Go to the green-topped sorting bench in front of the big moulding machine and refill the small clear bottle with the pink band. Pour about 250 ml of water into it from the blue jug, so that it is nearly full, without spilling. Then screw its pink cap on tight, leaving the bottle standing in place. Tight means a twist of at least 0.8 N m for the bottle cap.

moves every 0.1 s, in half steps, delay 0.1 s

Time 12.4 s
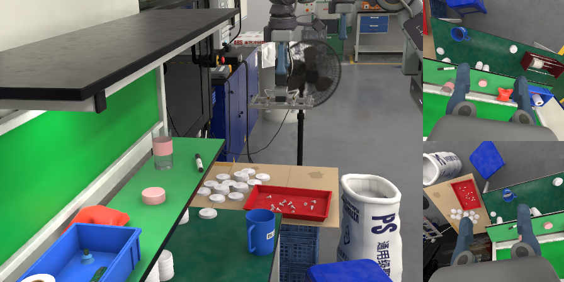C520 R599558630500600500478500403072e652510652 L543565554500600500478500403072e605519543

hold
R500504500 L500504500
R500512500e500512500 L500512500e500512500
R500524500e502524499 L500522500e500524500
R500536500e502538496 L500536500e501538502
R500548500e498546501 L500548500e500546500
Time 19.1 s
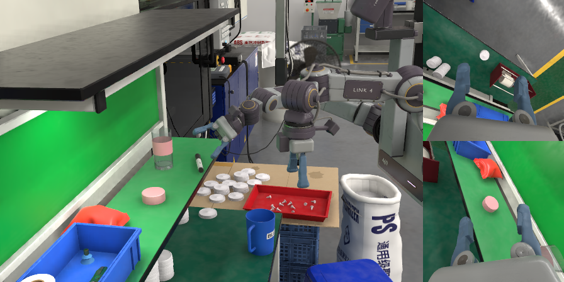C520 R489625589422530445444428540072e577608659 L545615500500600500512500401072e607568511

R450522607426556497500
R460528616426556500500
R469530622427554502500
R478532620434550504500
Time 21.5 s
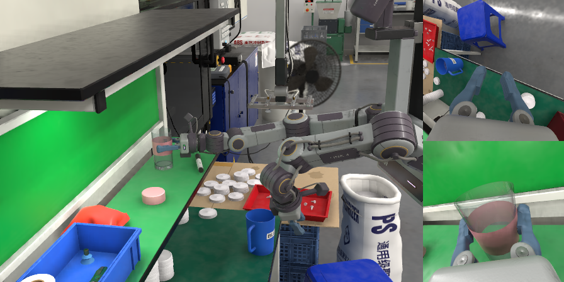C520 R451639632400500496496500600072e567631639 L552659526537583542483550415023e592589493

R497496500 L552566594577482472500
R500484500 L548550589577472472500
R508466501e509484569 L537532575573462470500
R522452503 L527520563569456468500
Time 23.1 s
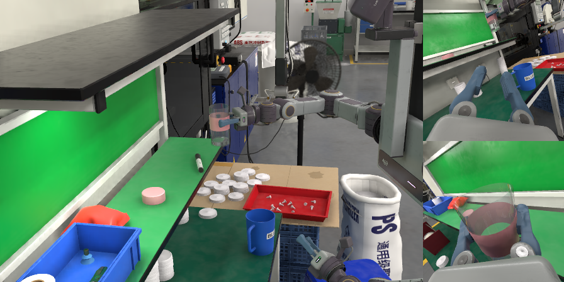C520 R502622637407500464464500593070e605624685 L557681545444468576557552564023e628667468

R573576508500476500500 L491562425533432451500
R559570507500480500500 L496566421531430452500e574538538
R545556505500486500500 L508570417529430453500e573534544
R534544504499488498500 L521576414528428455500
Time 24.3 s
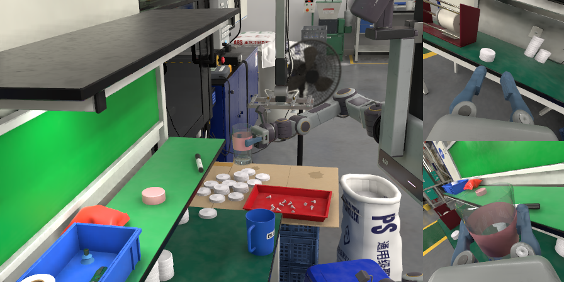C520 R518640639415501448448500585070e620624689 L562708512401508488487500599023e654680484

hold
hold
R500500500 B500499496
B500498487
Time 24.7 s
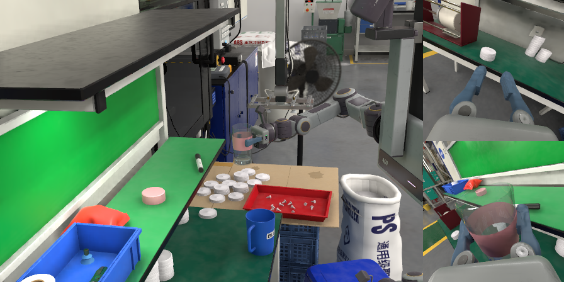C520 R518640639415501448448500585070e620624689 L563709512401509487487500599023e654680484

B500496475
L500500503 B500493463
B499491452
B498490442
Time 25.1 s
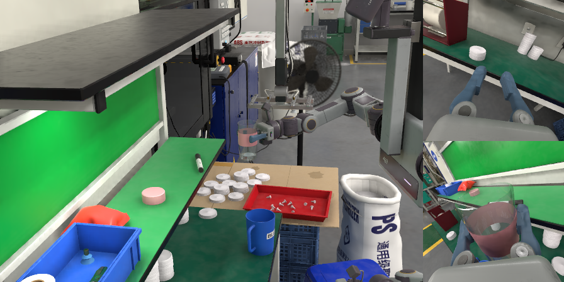C520 R525640652411501455455500589070e628624692 L558709522400509496496500600023e648680485

B498489434
B498487428
B498486425
B498486423
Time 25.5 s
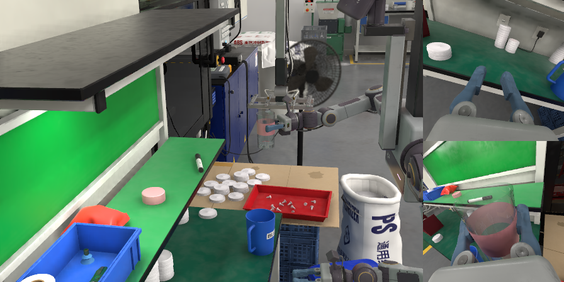C520 R541640676404501471471500596070e653624699 L551709542401509513513500599023e632680491

B499487423
B499487426
B500488431
R500500500501500502500 B500489438
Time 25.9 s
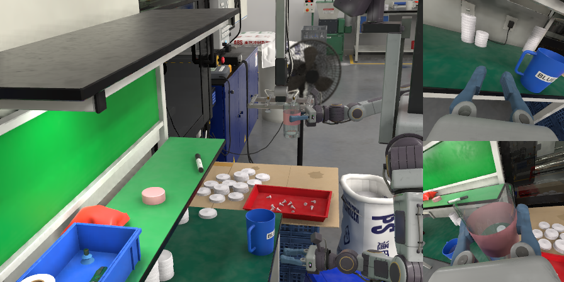C520 R572640706400501497497500600070e682624700 L547709574408509538538500593023e615680503

B500491447
R499500498 B499492457
B499494468
B500496481
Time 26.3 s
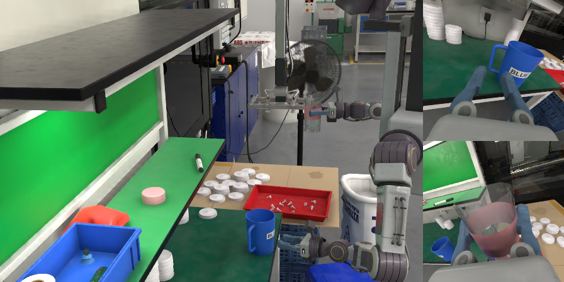C520 R593640720401500512512500599070e702624697 L549709593415509551551500586023e604680513

B500499493
hold
hold
hold
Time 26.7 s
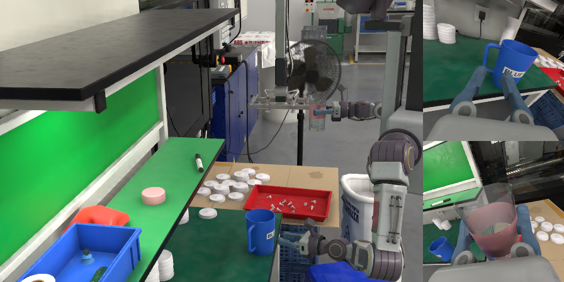C520 R596640722401500514514500599070e707624696 L549709596416509553553500585023e602680516

hold
hold
hold
L488502504
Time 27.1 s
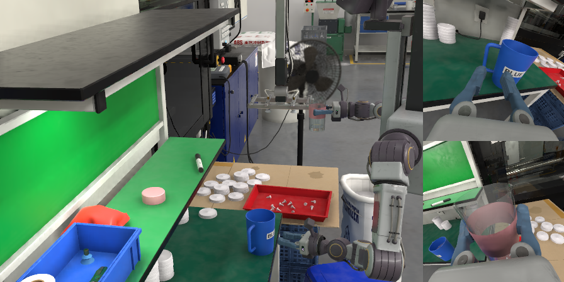C520 R596640722401500514514500599070e707624696 L549709596416509553553500585023e602680516

L473504511
L453508517
L439510523
L429512526
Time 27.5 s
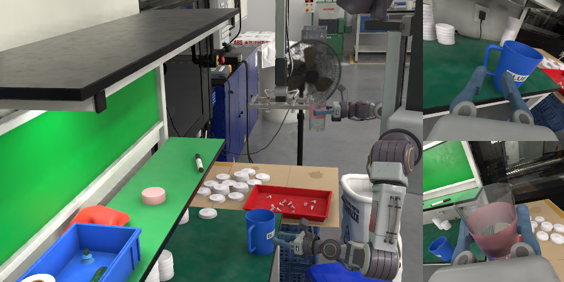C520 R596640722401500514514500599070e707624696 L544710598416508553553500585023e600681517

L426512529e451500534
L432512527499502498500e455498533
L440510525
L450506524
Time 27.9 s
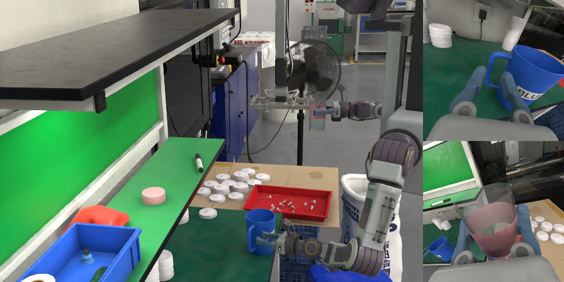C520 R596640722401500514514500599070e707624696 L531712603416508554554500584023e592681523

L458506524
L463504524
L469504519
L480502513
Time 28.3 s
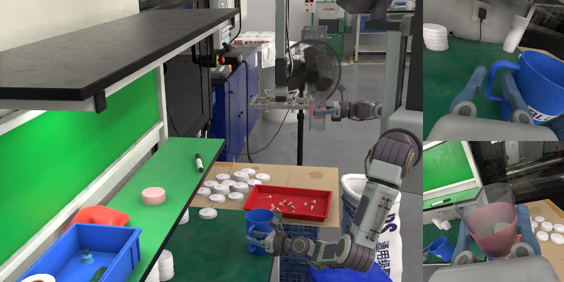C520 R596640722401500514514500599070e707624696 L524713607416509554554500584023e588681529

hold
L498500501
L500500500500500500476
hold
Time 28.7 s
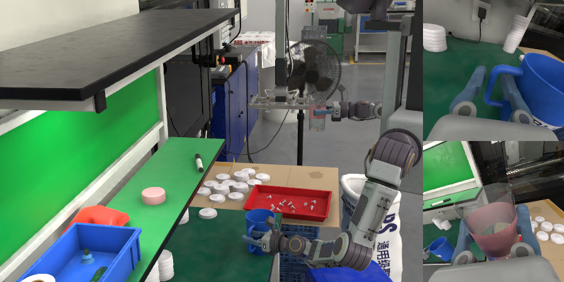C520 R596640722401500514514500599070e707624696 L522713609416509554554500584023e587681531

L500500500
hold
hold
hold
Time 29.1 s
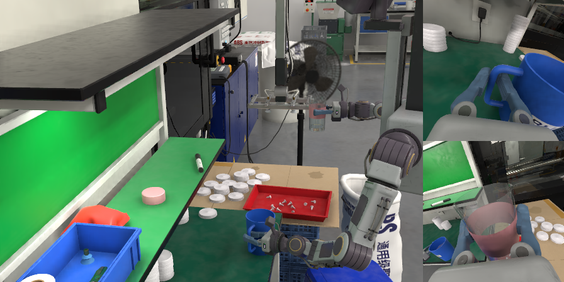C520 R596640722401500514514500599070e707624696 L522713608416509554554500584006e587681531

hold
hold
hold
hold
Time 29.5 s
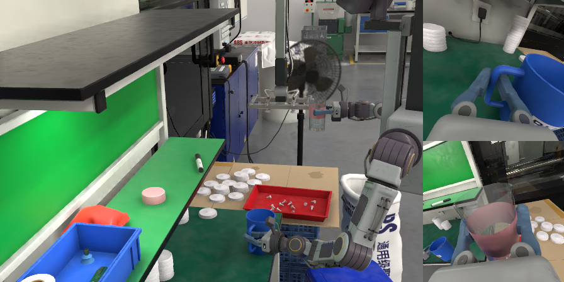C520 R596640722401500514514500599070e707624696 L522713609416509554554499584004e587681531

L502500499
L502490499500500500500
L504480499505500496500
L515462496511500494500
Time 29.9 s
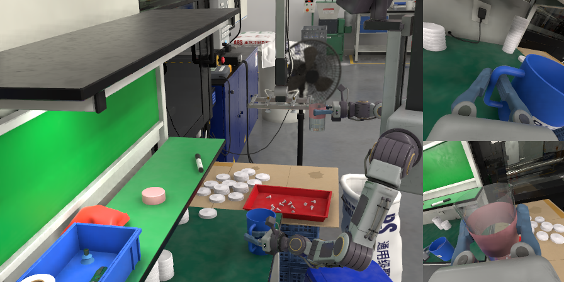C520 R596640722401500514514500599070e707624696 L522712609416509554554498584003e587681530

L526448494514500492500
L538442493515500493500
L539442492511500494500
L535450493
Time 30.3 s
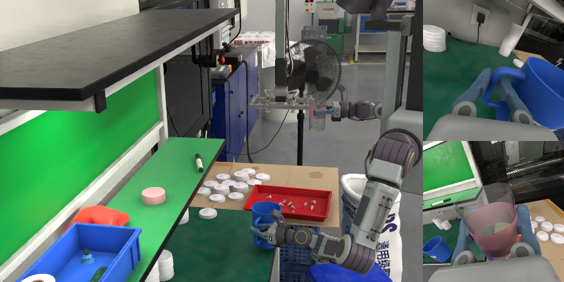C520 R596640722401500514514500599070e707624696 L527704607417509554554491584003e587680525

L526462494506500498500
L514476499
hold
hold
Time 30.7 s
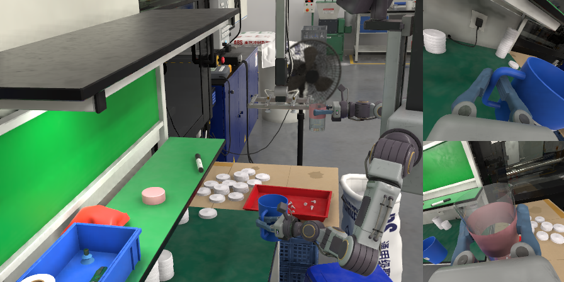C520 R596640722401500514514500599070e707624696 L532698606417509555554489584003e588678521

hold
hold
R491506492500498500500 L496488508
R481512482 L491476517502502499500
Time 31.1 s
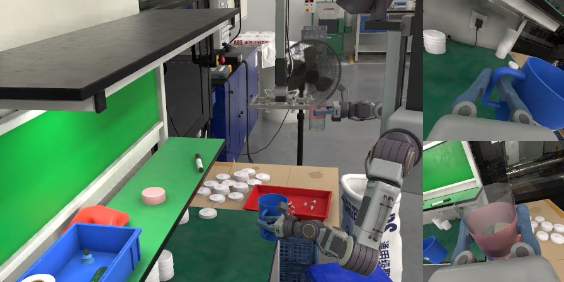C520 R596640722401500514514500599070e707624696 L532698606417509555554489584003e588678521

R466522471500496500500 L482462529500504500500
R455528459500494500500 L477448539
R442538447500490500500 L473434550500506503500
R432546437500488500500 L469422561500506503500
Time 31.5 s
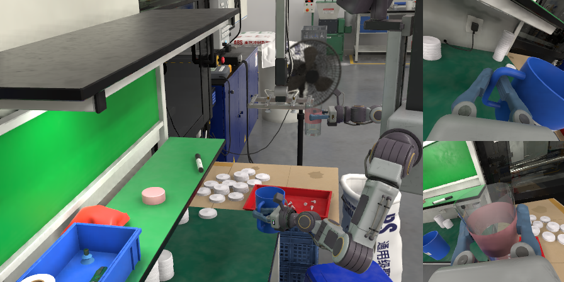C520 R590644716401500511511500599070e703626698 L529691612418509556555491583003e585678524

R424554427500488500500 L464412567495508504500
R419558424500488500500 L461404572495508504500e439476549
R416558421500488500500 L460400575495510504500
R415560419500486500500 L463400576495510504500
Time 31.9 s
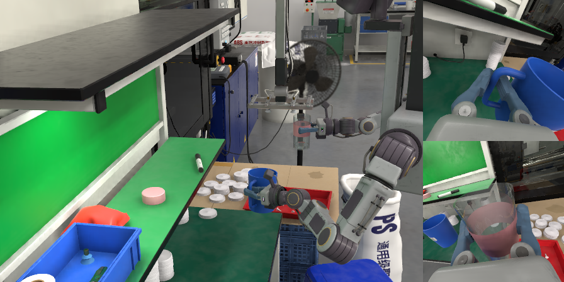C520 R576654703400500504504499600070e689630702 L522676624420509559559496581003e577676531

R417558418499486498500 L470400575488508507500
R418558420499488498500e406550491 L483402572482506512500
R422556424500488500500e412552483 L500414561477504519500
R425552429500488500500 L516432549475504520500
